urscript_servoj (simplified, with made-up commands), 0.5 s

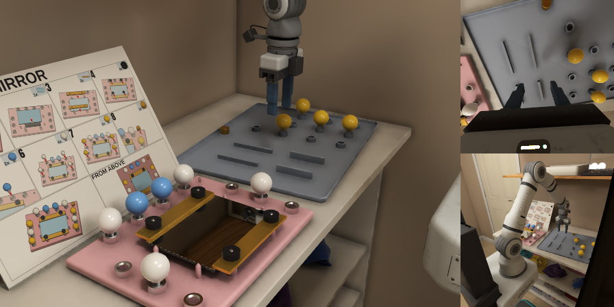R joints 7 29 108 -1 43 -8, 563 -67 124, 1 -1 -100, 1 -100 1, 54. Torso joints 510. Base. Camera 59 841 475, 52 -74 -41, -82 -58 0
servoj([0.1293, 0.5037, 1.8877, -0.0093, 0.7424, -0.1339])
rq_move(130)
set_torso([0.510])
set_base([0.000, 0.000, 0.0000])

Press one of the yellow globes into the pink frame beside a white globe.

servoj([0.2942, 0.6473, 1.6662, -0.0006, 0.8235, -0.2714])
set_base([0.000, 0.000, 0.0004])
